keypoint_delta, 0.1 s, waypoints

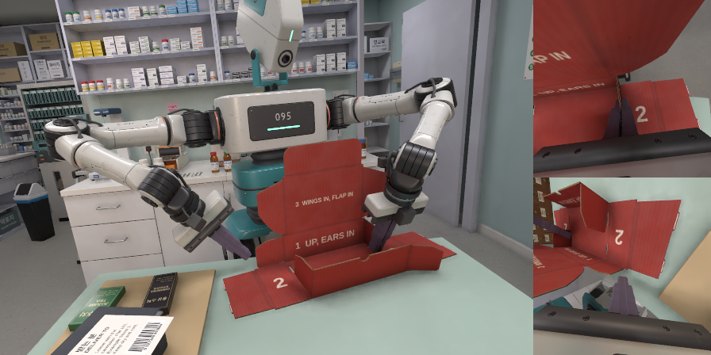R -82 338 630, 52 78 36, -77 60 -19, 0. L 242 363 664, -13 90 42, 95 0 30, 2. Base. Camera 1242, -2 24 97, 100 9 0

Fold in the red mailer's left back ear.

R516500521490510491489508491 L500512500496499498505499500 B499500500
